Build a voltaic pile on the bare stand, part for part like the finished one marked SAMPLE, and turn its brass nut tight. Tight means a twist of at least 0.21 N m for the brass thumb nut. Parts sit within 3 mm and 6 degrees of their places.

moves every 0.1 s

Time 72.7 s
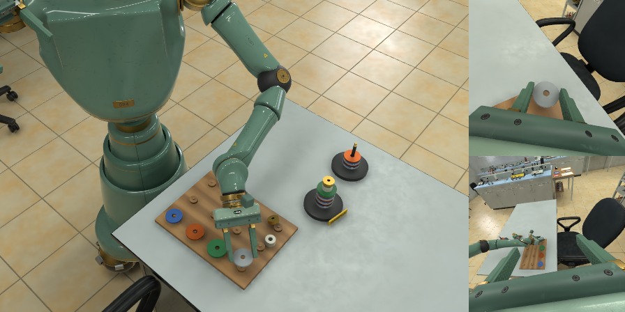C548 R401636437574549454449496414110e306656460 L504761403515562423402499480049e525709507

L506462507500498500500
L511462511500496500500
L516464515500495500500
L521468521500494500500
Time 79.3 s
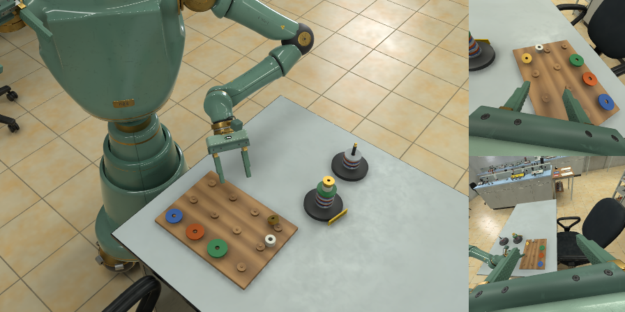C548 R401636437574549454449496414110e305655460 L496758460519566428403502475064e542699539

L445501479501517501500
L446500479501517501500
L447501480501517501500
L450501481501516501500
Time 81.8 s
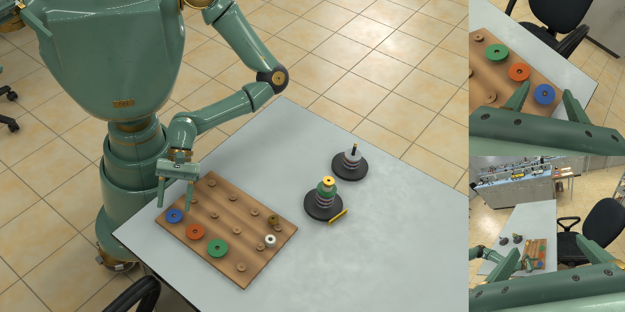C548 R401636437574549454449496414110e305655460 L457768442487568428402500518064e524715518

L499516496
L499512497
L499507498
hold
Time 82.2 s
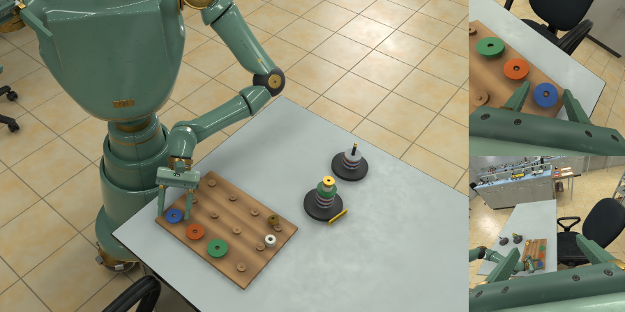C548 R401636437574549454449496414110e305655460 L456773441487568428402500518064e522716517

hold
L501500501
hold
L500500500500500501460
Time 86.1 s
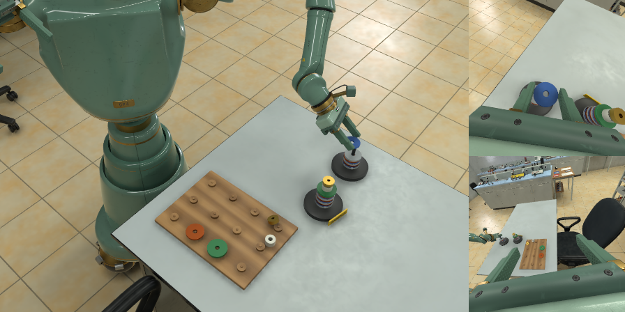C548 R401636437574549454449496414110e306656460 L585748488565569467455500411046e552656553

L513500508
L505500504500498500500
hold
hold
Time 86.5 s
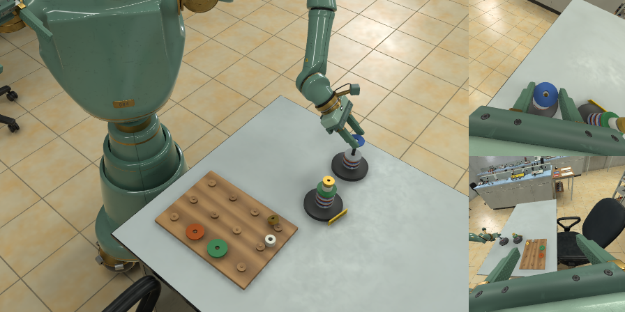C548 R401636437574549454449496414110e306656460 L588749490566569469458500409046e552655553

hold
hold
L499499500
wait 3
L500504499
L501508498
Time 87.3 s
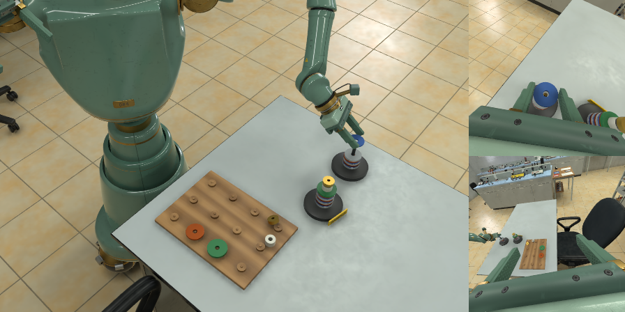C548 R401636437574549454449496414110e306655460 L588749490566569469458500409046e552656553

L501512499
L500515500
L499519500
L499522501
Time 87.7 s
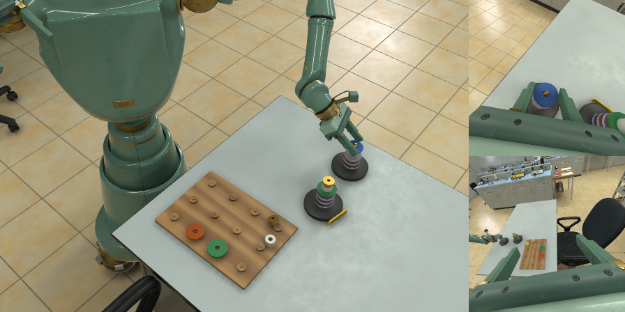C548 R401636437574549454449496414110e306655460 L588755489566569469458500409046e552662552

L500519500
L500513500
hold
L500502500
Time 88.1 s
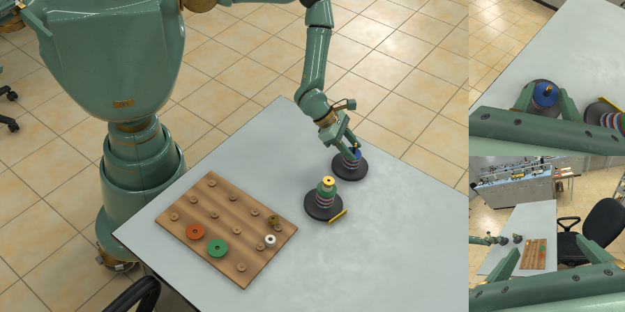C548 R401636437574549454449496414110e306655460 L588761489566568469458500409046e552667551

hold
hold
L500501500500500500518
hold
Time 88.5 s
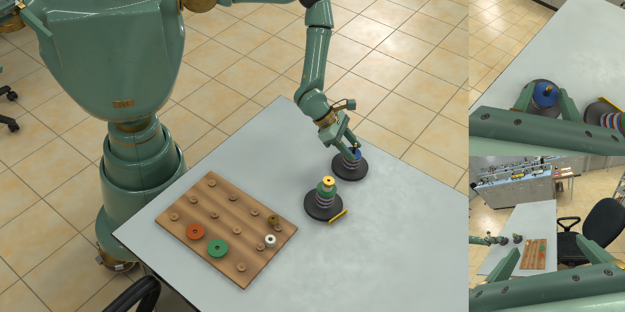C548 R401636437574549454449496414110e306656460 L588761489566568469458500409046e552667551

hold
hold
L496497502
L491493504
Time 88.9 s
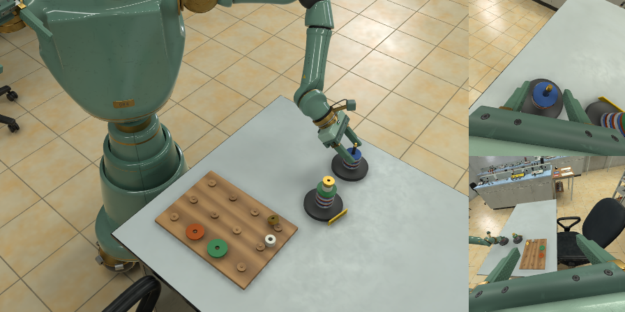C548 R401636437574549454449496414110e306656460 L587761489566568469458500409064e552667551

L482488505500501500500
L471484505500503500500
L461485499500506500503
L456490489500510500500
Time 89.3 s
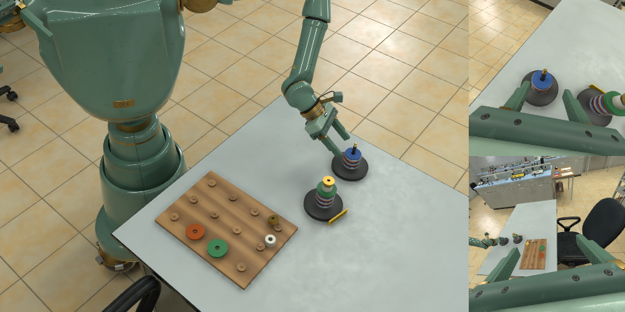C548 R401636437574549454449496414110e306655460 L576756491565568466454500411067e552661552

L454495479500512500500
L453499473499514500500
L453501471499515500500
L453502471499516500500
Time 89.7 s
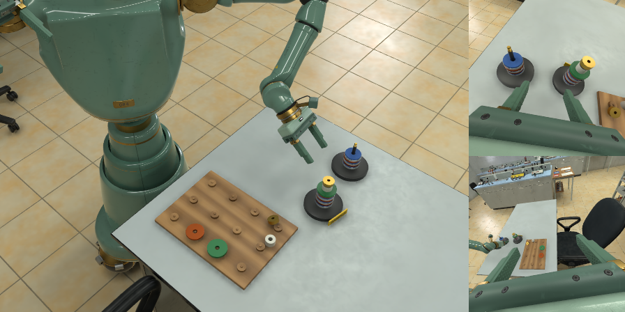C548 R401636437574549454449496414110e306656460 L556755481557568454437500422067e552668551

L452502471499516500500
L452501471499515500500e496527488
L452501471499515499500e495527485
L452501471499516500500e493528485
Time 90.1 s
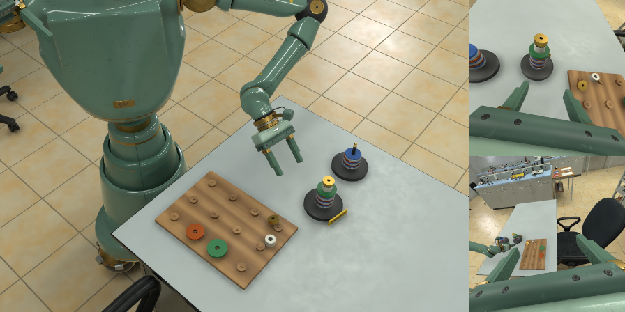C548 R401636437574549454449496414110e306655460 L535756468545567442421500438067e550680546

L452502472500515500500e492528485
L452502473500515500500
L452501472499516500500
L452501473499516500500
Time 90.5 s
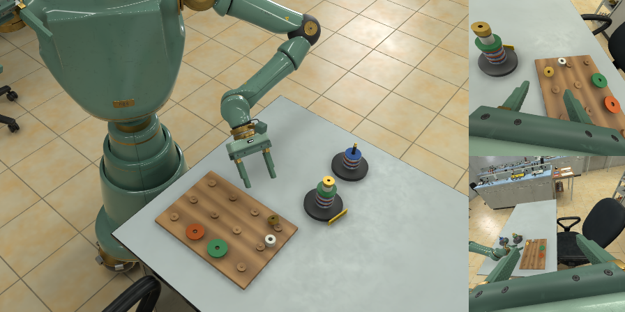C548 R401636437574549454449496414110e306655460 L514757456531567433409500458067e546692539

L452501473499515500500
L452501473499515500500
L452501473499515500500
L451501473500516500500
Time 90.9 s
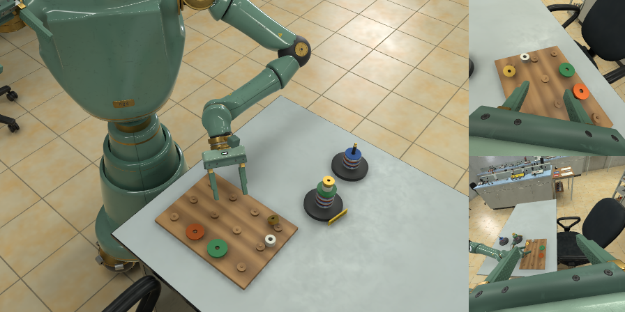C548 R401636437574549454449496414110e306655460 L493757444516566427402500479067e539702529

L453501475500515501500
L458501477500513501500
L466501482500511500500
L477500488499508500500
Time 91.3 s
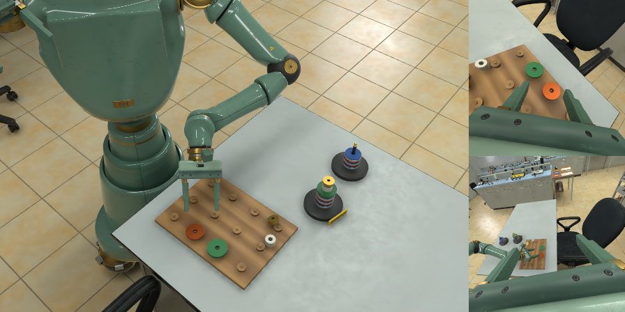C548 R401636437574549454449496414110e306655460 L475758435501567426400500499067e532707518

L487500493
L495500498500502501500
hold
L501499501500500500500
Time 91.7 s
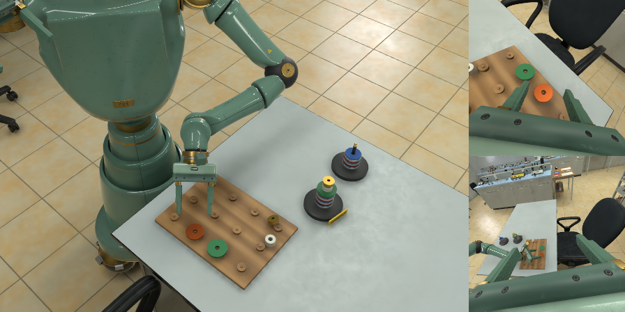C548 R401636437574549454449496414110e306655460 L472758433498566425400500503067e530708516

L500500500
hold
L500503499
L500508498
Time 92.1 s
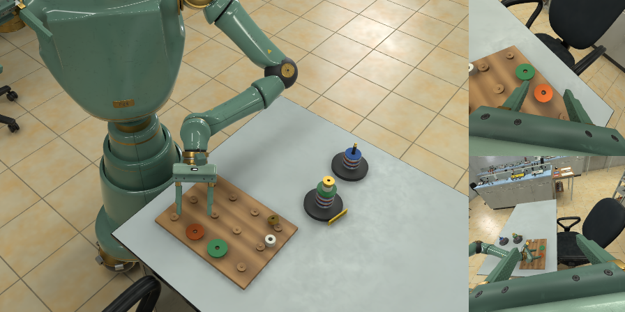C548 R401636437574549454449496414110e305655460 L472759433498566425400500503067e530708516

L500515495
L500522492
L499525492
L499522493
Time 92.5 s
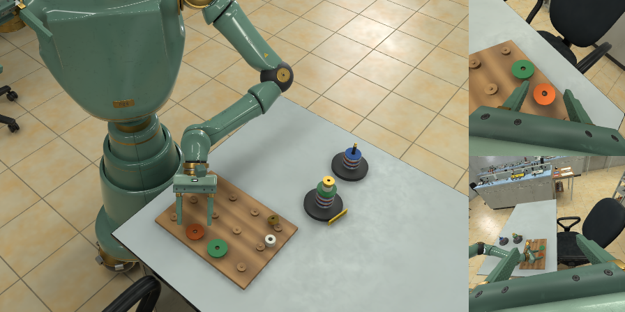C548 R401636437574549454449496414110e305655460 L472768429498566425400500502067e527711514

L500517495
L501513497
L500508498
hold
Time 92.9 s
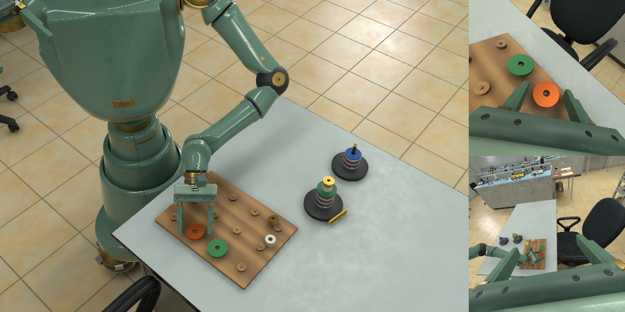C548 R401636437574549454449496414110e305655460 L472774428498566425400500503067e524713514

hold
hold
hold
L500499500500500500460
L500499500500500500460
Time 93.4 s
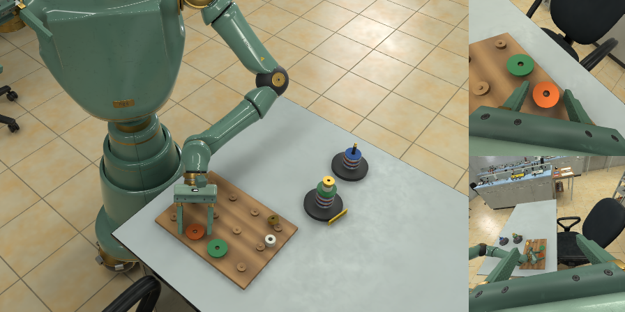C548 R401636437574549454449496414110e305655460 L472774428498566425400500503053e524713513

L500500500500500500460
L500500500500500500490
L500500500500500500490
L500500500500500500490
hold
L500499501
L500498501
L500491501
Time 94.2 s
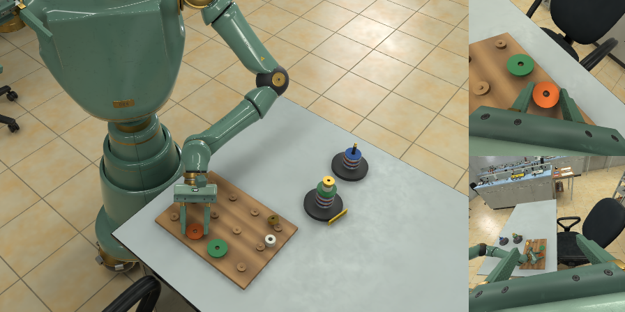C548 R401636437574549454449496414110e305655460 L472773428498566425400500503049e524713514

L502483501500499500500
L512476507500496500500
L524473513500493500500
L537478520500489500500
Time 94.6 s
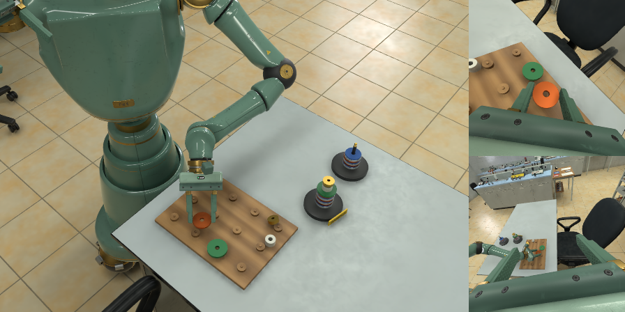C548 R401636437574549454449496414110e305655460 L479763431503566425400499495049e529709516

L546484524500487499500
L550487526500486499500
L551487527500485500500
L550487527500485500500e521475525
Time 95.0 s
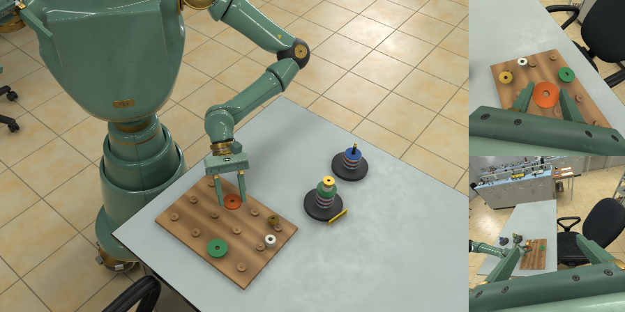C548 R401636437574549454449496414110e305656460 L500757442519567428403500475049e539702528

L550487527500485500500
L550488527500485500500
L550488528500485499500
L550488528500485499500
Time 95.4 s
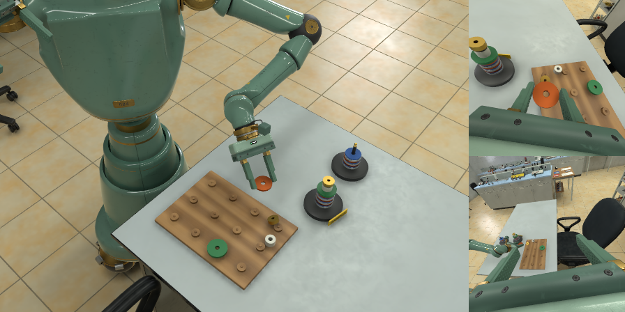C548 R401636437574549454449496414110e305656460 L521752454534566433411500455049e547689538

L551488528500485500500
L550490528500485500500
L550491528500485500500
L551493529500485499500
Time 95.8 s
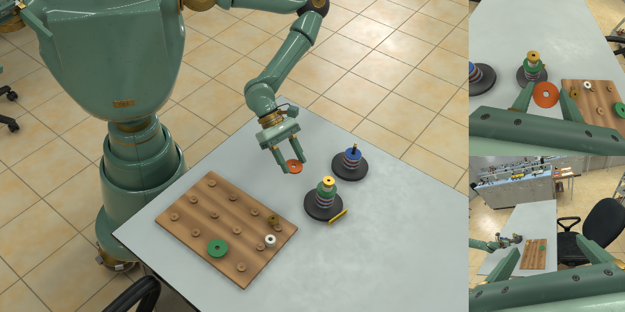C548 R401636437574549454449496414110e305656460 L543748465547566442423500436049e551675547

L551494529500485499500
L550495529500485500500
L549497529501485500500
L550499529501485500500
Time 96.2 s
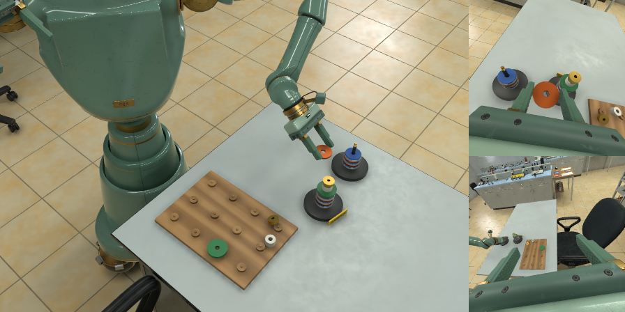C548 R401636437574549454449496414110e305655460 L564746477559566454439500421049e552662552

L550500529500485500500
L546501528500486500500
L540501525500488500500
L530501518500491500500
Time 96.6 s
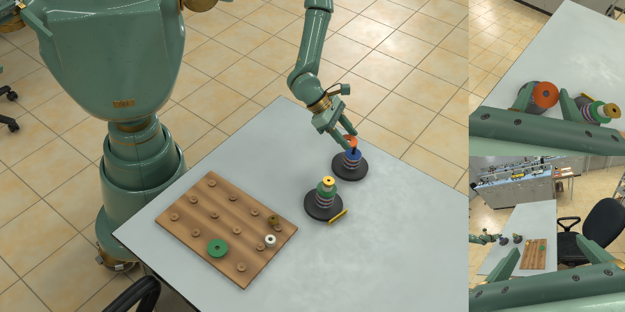C548 R401636437574549454449496414110e305655460 L583747488567566466455499411049e552656554

L519500512500494500500
L509500506
hold
hold
hold
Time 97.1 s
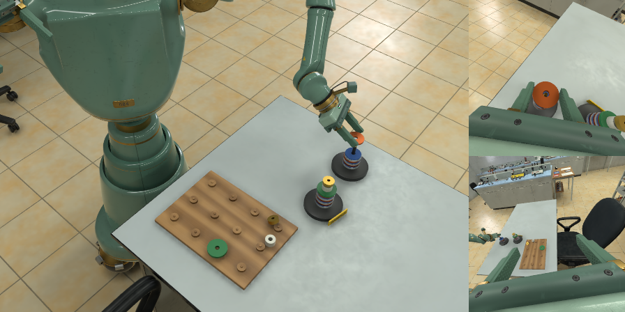C548 R401636437574549454449496414110e305655460 L587747490568566468458500409049e552655554

L501503499
L503506497
L502509497
L501509499
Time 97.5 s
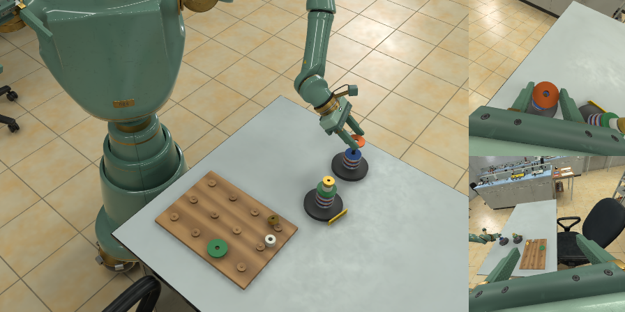C548 R401636437574549454449496414110e305655460 L588750489568566468458500409049e552657553

L500511500
L499514501
L499517501
L500517501
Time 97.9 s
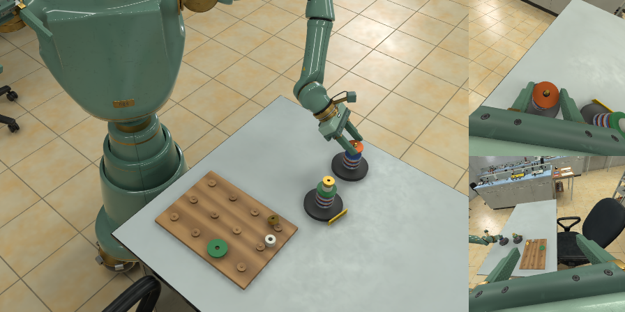C548 R401636437574549454449496414110e305655460 L588756489568566468458500409049e552663552

L500514500
L500510500
hold
hold
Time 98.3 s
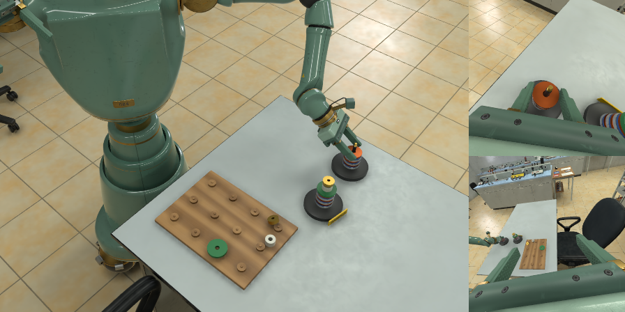C548 R401636437574549454449496414110e305655460 L588761489568566468458500409049e552667551

hold
L500500500500499500518
hold
hold
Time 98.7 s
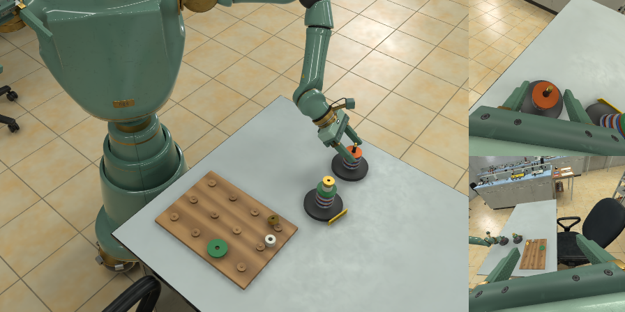C548 R401636437574549454449496414110e305655460 L588761489568566469459500409067e552667551

hold
L496497502
L490493504
L480488505500502499500
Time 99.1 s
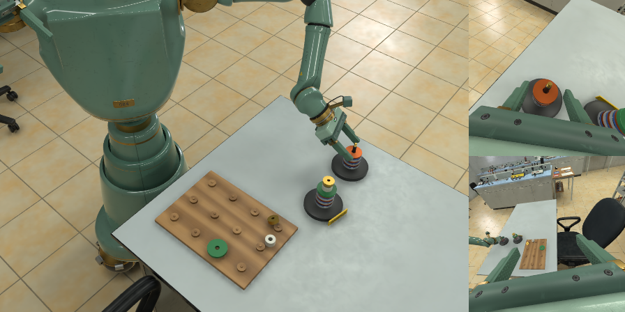C548 R401636437574549454449496414110e305655460 L585759490568566469458500409067e552666551

L468484503500504499500
L459485493500506500504
L456491479500510500500
L455498468500513500500
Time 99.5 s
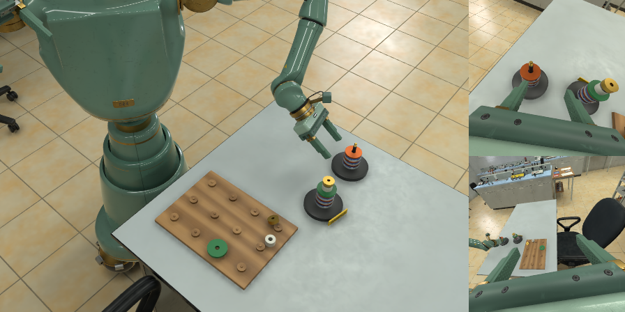C548 R401636437574549454449496414110e305655460 L568754485564566461448500415071e552663552

L455502464500515500500
L456502462499515500500
L456502462499515499500
L455502462499515499500e496528484
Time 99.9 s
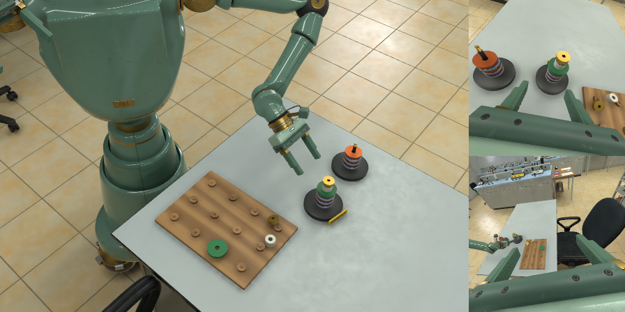C548 R401636437574549454449496414110e306655460 L548755469555565448431500428071e551675548

L455502462499515500500
L456502462500515500500
L456503463500515500500
L456502463499515500500
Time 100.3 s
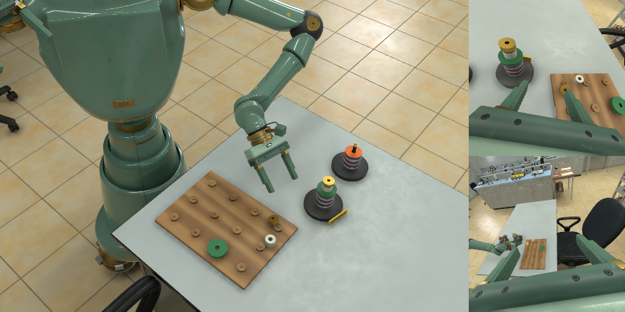C548 R401636437574549454449496414110e306655460 L529756453542565437417501445071e548687539

L455502464499515500500
L455503464499515500500
L455503464499515500500
L455502464500515500500
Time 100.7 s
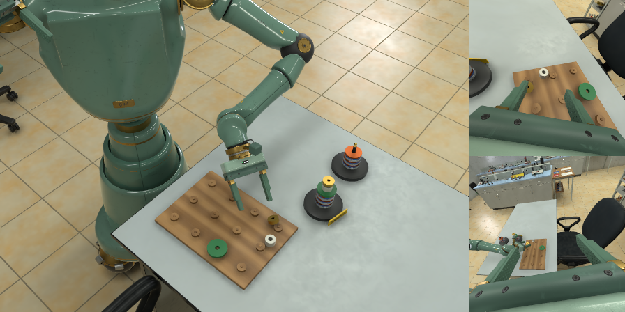C548 R401636437574549454449496414110e306655460 L510758437527565429406501465071e542698529

L455502464500515500500
L457502466499514500500
L460502468499513501500
L468502475500511501500
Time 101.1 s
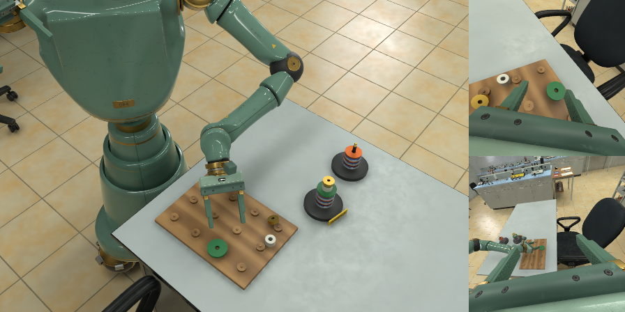C548 R401636437574549454449496414110e306655460 L492759423513564424401501484071e534704516

L477501482500508500500
L487501491500505500500
L495500497
hold
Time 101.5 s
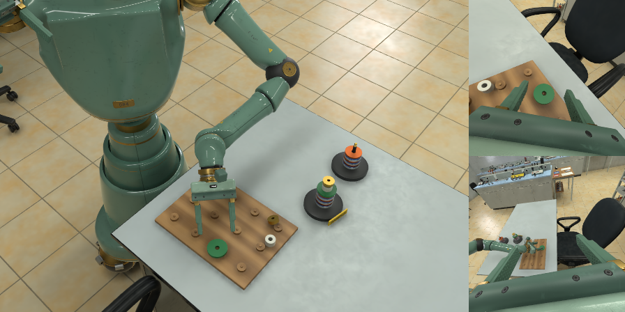C548 R401636437574549454449496414110e306655460 L487759419508564424401501490071e531705512

hold
hold
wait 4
L501505499
L501511497
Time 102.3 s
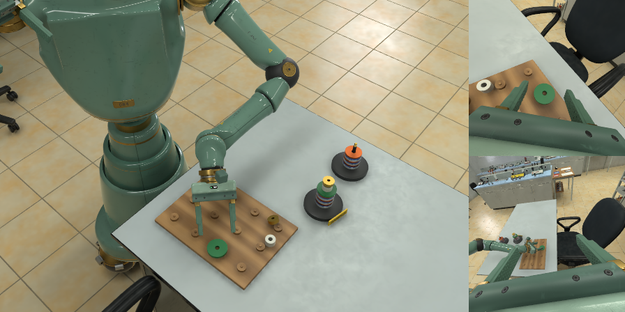C548 R401636437574549454449496414110e306655460 L487761419508564424401501490071e531705512

L500518495
L500522493
L500521493
L500517494
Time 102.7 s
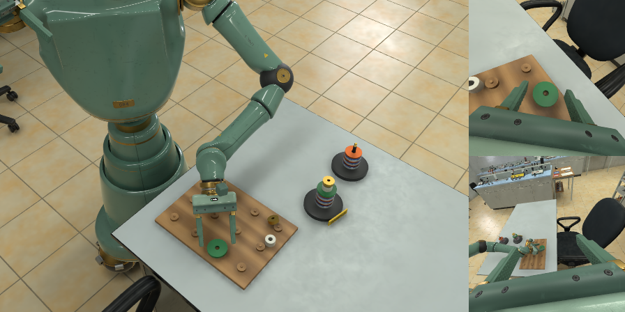C548 R401636437574549454449496414110e306655460 L487770416508564424401501490071e527709510

L500513496499500501500
L500509498
L501505499
hold
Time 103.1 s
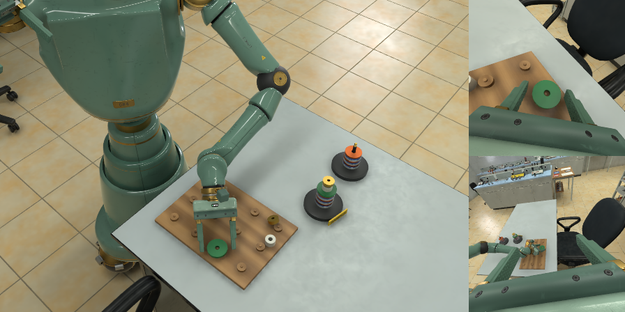C548 R401636437574549454449496414110e306655460 L488773415507564423401500490071e525710509

hold
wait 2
L499499500500500500460
L499499500500500500460
L499499500500500500460
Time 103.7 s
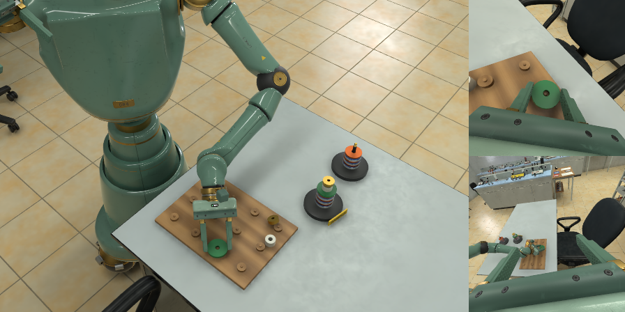C548 R401636437574549454449496414110e306656460 L487773415507564423400500490051e525710509

L499499500500500500490
L499499501500500500490
L500498501500500500490
L500492501
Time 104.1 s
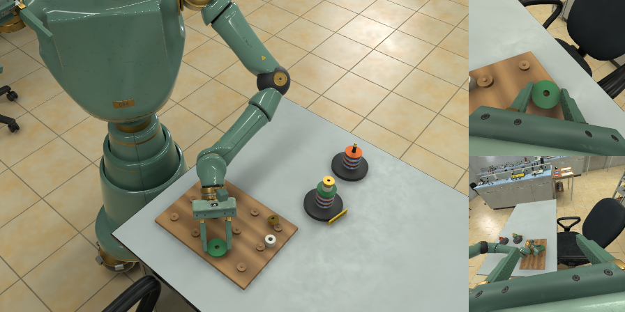C548 R401636437574549454449496414110e306656460 L487773415507564424400500490051e525710509

L501483500
L501473501
L502466502
L505463504500499500500
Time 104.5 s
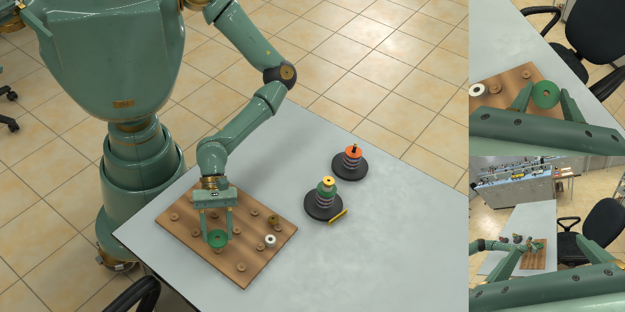C548 R401636437574549454449496414110e306656460 L488761416508564424401500490051e529706510

L508462506500498500500
L513462509500496500500
L518464513500494500500
L525468518500492500500
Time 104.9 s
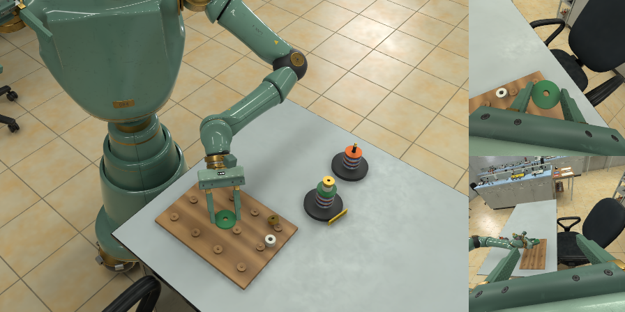C548 R401636437574549454449496414110e306656460 L494745420513564424401499483051e535700513

L531472523500491499500
L537480527500489500500e520479523
L541487530501488500500
L544493532500487500500
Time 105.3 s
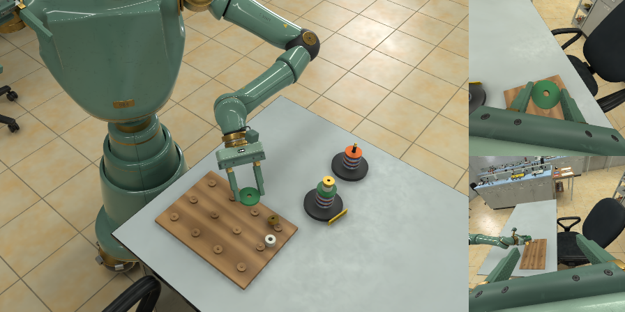C548 R401636437574549454449496414110e306656460 L510737432524564427405500468051e544691523

L545498533500486500500
L545500534500486500500
L545500534501486499500
L546500534501486499500
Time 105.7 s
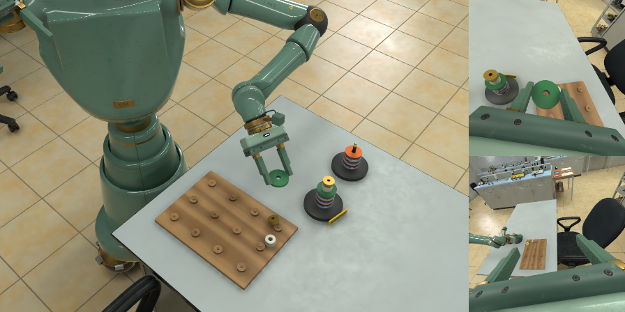C548 R401636437574549454449496414110e306656460 L529737446539564434414500449051e550682536

L546500534500486500500
L545500534500486500500
L544500535500486500500
L544501535500486500500
